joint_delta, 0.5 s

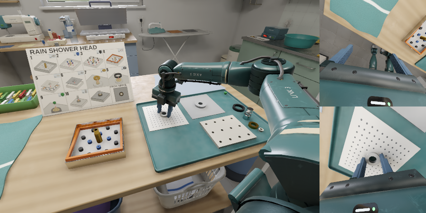R joints 92 57 -101 83 -90 76 -88, 531 -369 23, 10 0 -100, -91 -41 -9, 39. L joints 119 44 -98 87 -70 103 -136, 481 244 253, 0 0 -100, 0 -100 0, 110. Torso joints 379. Base. Head -35 36. Camera 102 -50 443, 67 -46 -59, -57 -82 0

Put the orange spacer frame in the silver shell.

R500500500502499500502513 B500500500
